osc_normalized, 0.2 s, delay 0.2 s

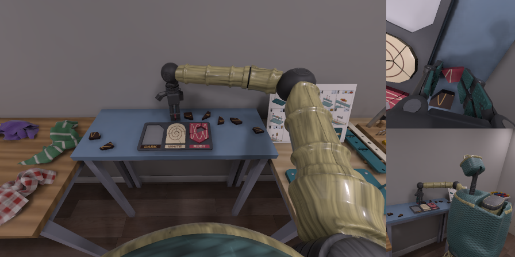R 802 -116 28, 0 0 -100, 99 -13 0, 45. Head -16 44. Camera 129 -23 566, 69 -20 -69, -28 -96 0

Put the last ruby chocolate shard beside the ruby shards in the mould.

[0.003, 0.004, 0.081, 0.000, 0.000, 0.000, 0.27, 0.000, 0.000]
